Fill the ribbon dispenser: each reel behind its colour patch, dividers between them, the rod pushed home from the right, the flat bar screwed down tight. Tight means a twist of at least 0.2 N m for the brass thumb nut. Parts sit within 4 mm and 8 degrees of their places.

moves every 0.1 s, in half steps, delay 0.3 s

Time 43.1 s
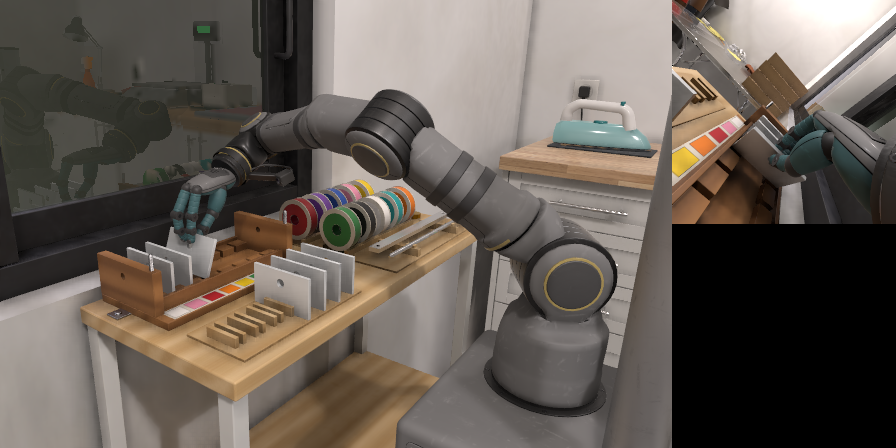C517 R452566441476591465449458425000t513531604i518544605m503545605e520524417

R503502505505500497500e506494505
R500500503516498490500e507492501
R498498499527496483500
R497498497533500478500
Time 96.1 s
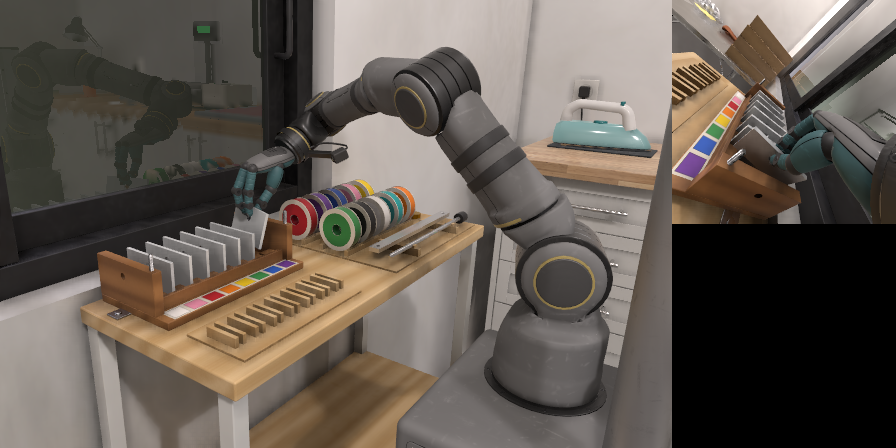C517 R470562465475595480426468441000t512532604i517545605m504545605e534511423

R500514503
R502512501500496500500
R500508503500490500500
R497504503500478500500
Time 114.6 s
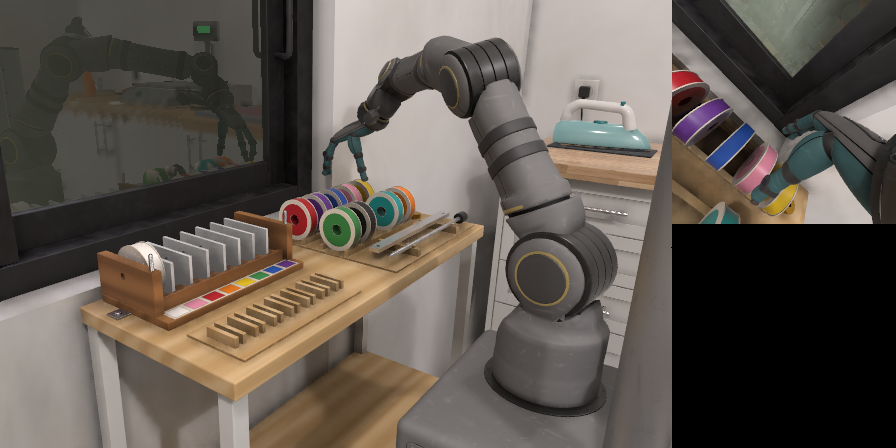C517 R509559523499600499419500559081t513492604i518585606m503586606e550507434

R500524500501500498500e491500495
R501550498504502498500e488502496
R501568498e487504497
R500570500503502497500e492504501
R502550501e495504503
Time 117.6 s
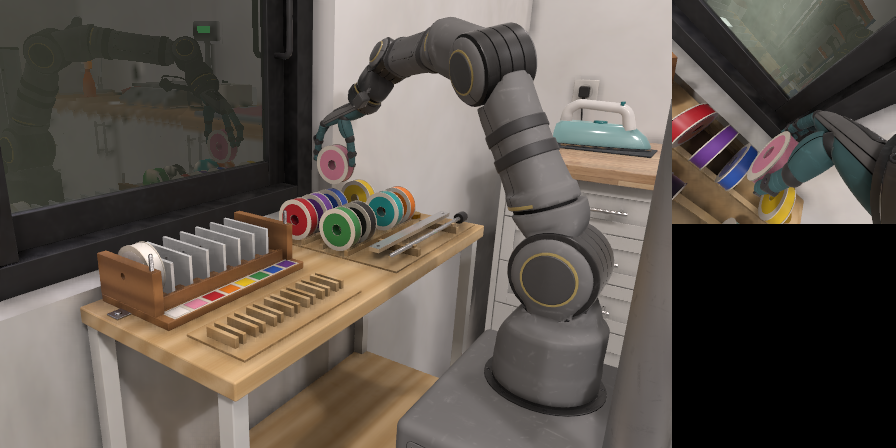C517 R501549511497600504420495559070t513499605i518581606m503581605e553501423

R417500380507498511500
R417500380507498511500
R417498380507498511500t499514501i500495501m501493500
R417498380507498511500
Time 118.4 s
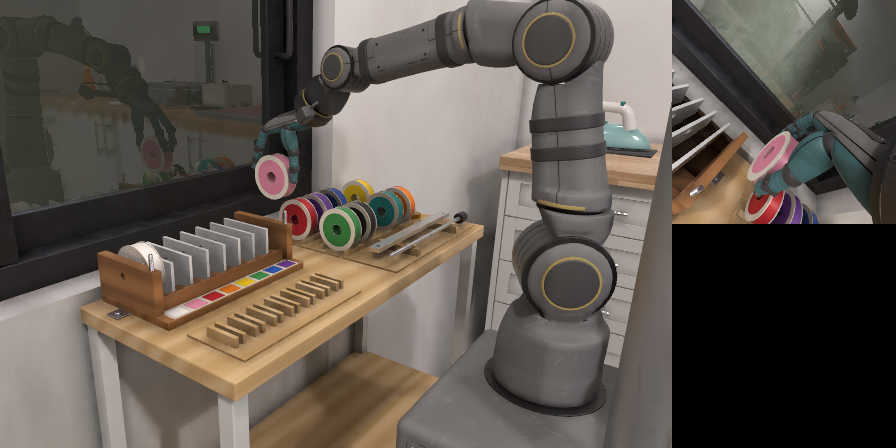C517 R477548476487599511420483558070t513499605i518581606m503581605e566496410

R416498378508498512500
R417500380507500511500
R417500380506500512500
R419502381506500512500
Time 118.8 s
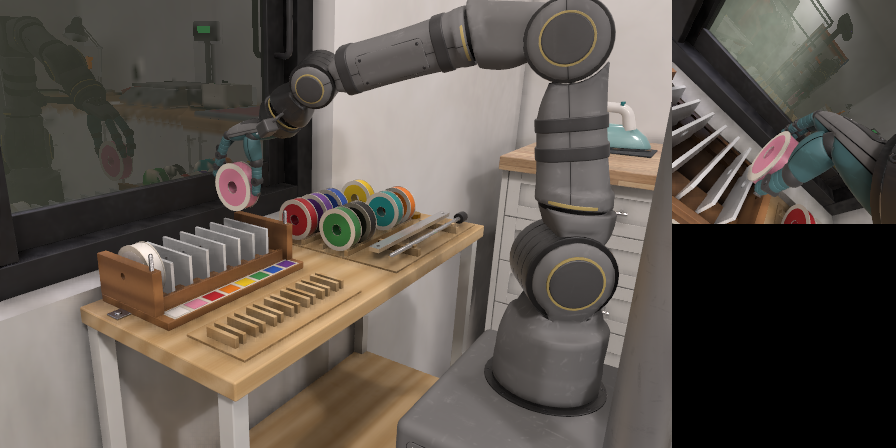C517 R464548457480597515421475557070t512499605i518581606m503581605e567496408

R422506386506500512500
R436518407507500511500
R453528434504500508500
R472526462
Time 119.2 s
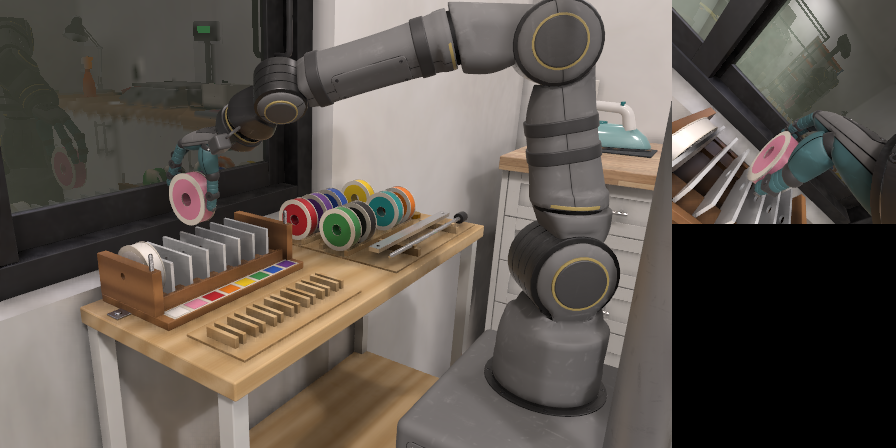C517 R450549436474595519423468555070t512499605i518581606m504581605e560497405

hold
hold
hold
R502500501
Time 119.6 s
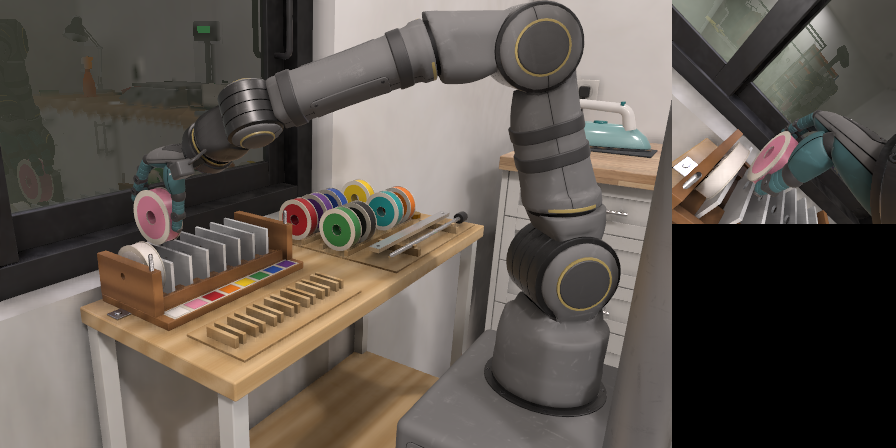C517 R444552428471594521424465555070t512499605i518581606m504581605e555498404

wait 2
R500506503
R500512503500502500500
R500520503
R502528501
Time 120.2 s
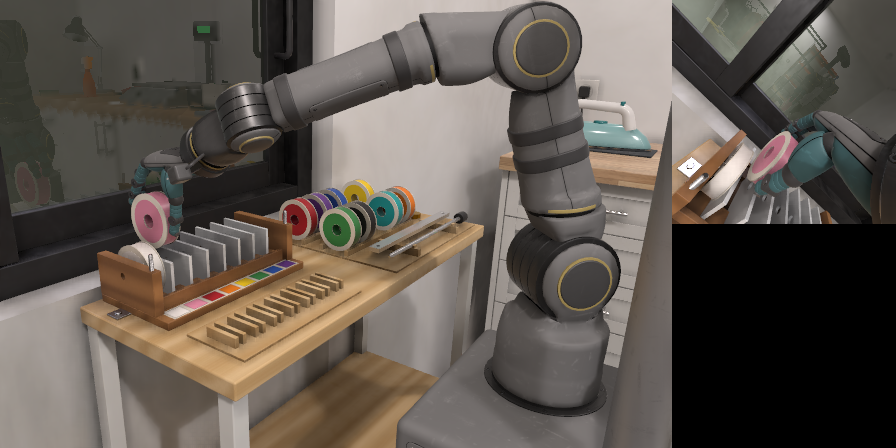C517 R443553427471593521424464555070t512499605i518581606m504581605e554498403

R502540501
R500552503
R500558503t501514501m500493500e480508487
R500558503
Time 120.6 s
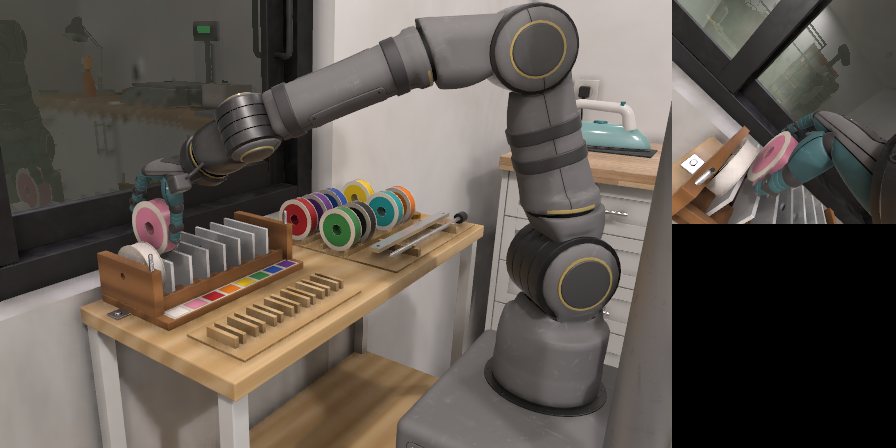C517 R443556427471593521425464555070t512499605i518581606m504581605e553498403

R500550500
R502538501
R502524501
hold
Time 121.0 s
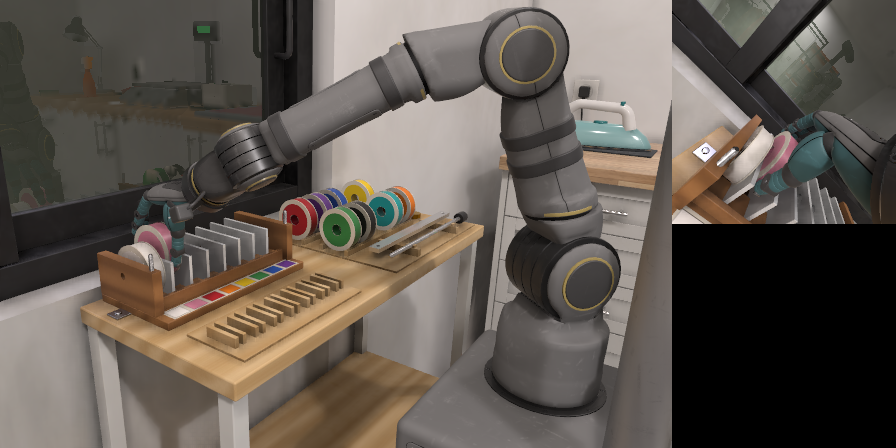C517 R443565427471593521425464555070t513499605i518581606m503581605e551499402

hold
hold
hold
hold
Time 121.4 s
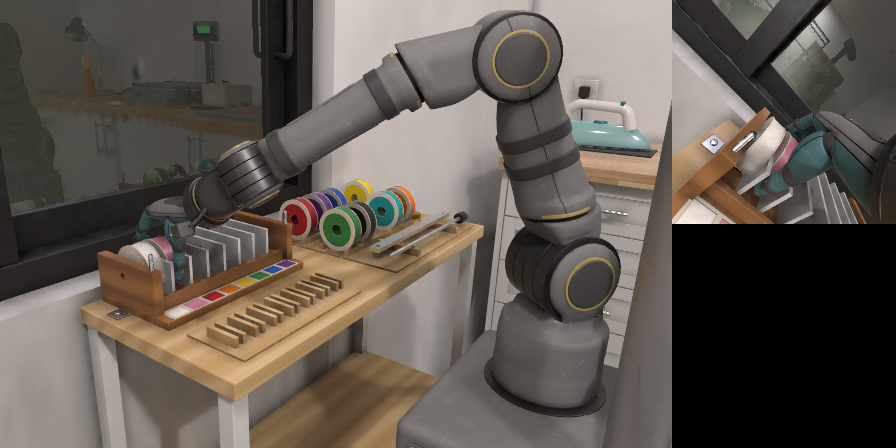C517 R443569427471593521425464555070t513499605i518581606m503581605e549500401

hold
hold
R500498503
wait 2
Rt500510501i500496501m500495500
Rt500503500i500499500m500498500
R500496503t500499500i500501500m500501500
R502492501t500499500m500501500
R508472496t500499500i500502499m500502500
R519448492t500499500m500502500
R537424504498500499500i499500500
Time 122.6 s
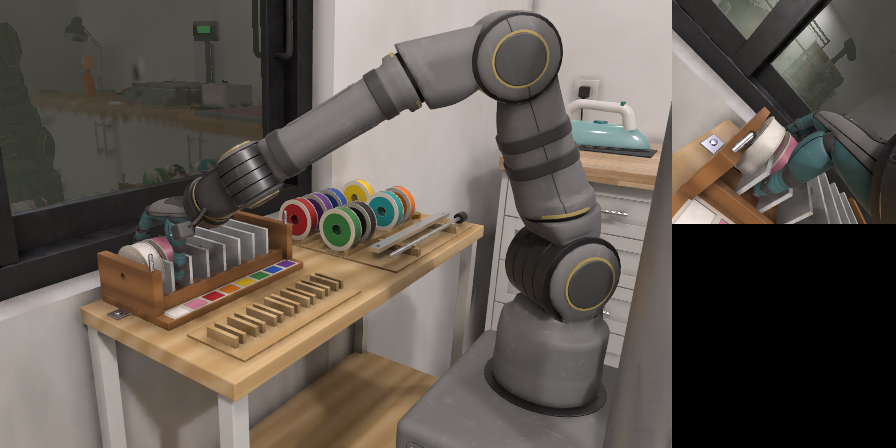C517 R443569428471593521425464555072t513498605i518582606m503582605e549500401

R554414525497498495500t500497500i500503499m500503500
R566430561493498489500i500504499
R571456593490496487500t500497500i500504499
R572480614490496484500
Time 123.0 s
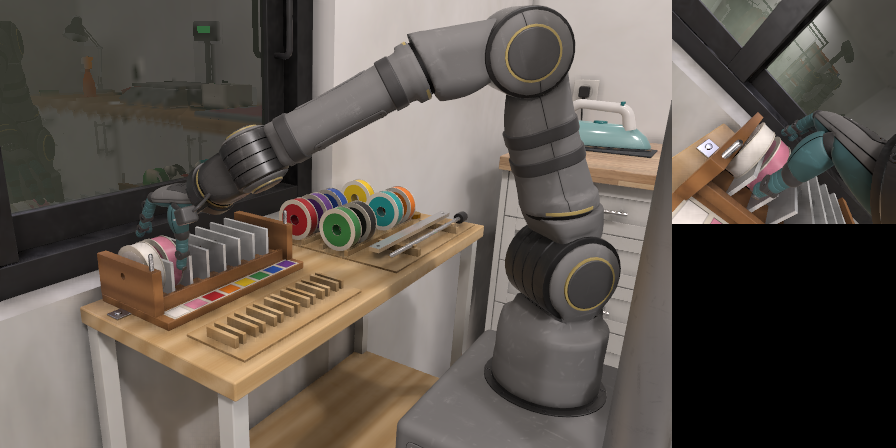C517 R446563427471593521425464555074t513496605i518581607m503584605e553498402

R574492626490496484500
R574496628490496484500i500501500
R574498631490496484500
R574498631490494484500
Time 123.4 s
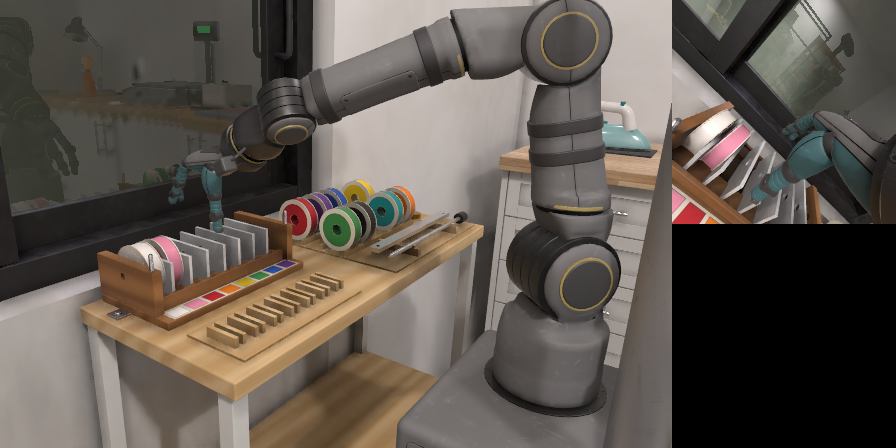C517 R456554438477596517422471556081t513492604i517585606m503586605e564496406

R574498631488494483500
R574498631488494483500
R573498630490494484500
R572500627490494484500
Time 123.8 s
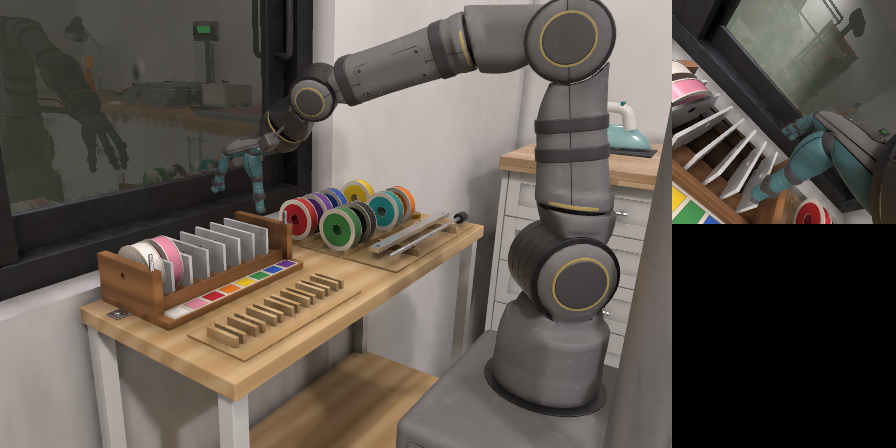C517 R468554458485598511419482556080t513493604i517585605m503586605e567496408

R569504622491494485500
R556520599492496488500
R539534570
R523532539
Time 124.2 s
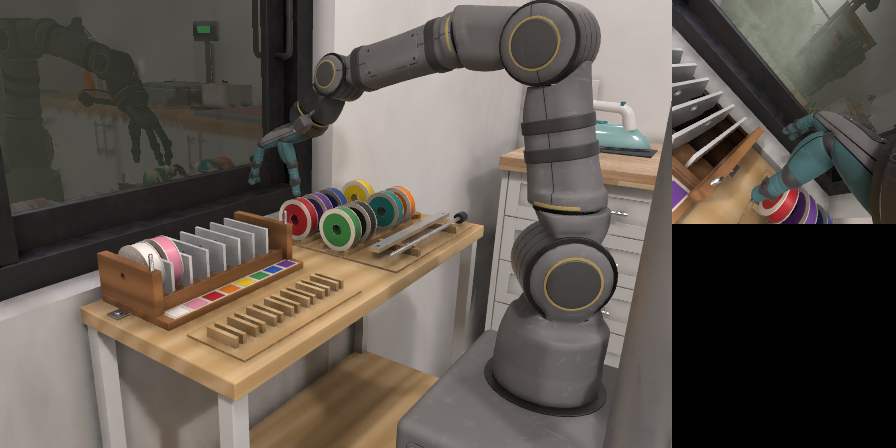C517 R480554478494600504416493554081t513493604i517585606m503586605e561497411

hold
hold
hold
hold
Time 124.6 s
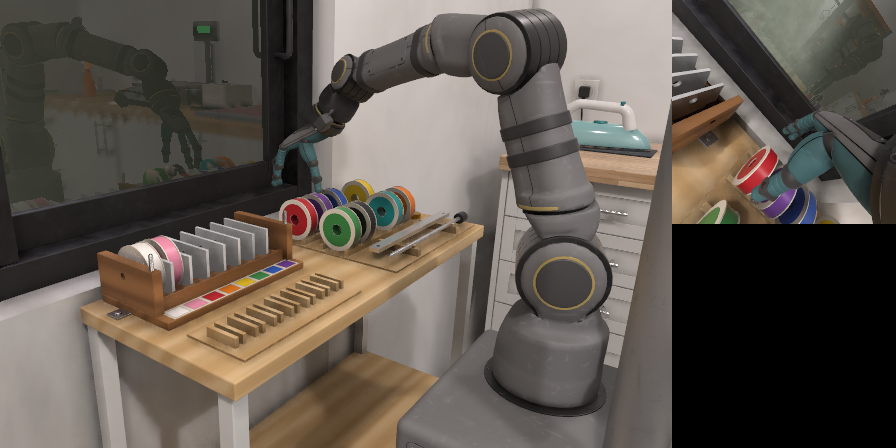C517 R487558491499600500415499553081t513493604i517585606m503586605e555499416

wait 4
R498500499
hold
hold
hold
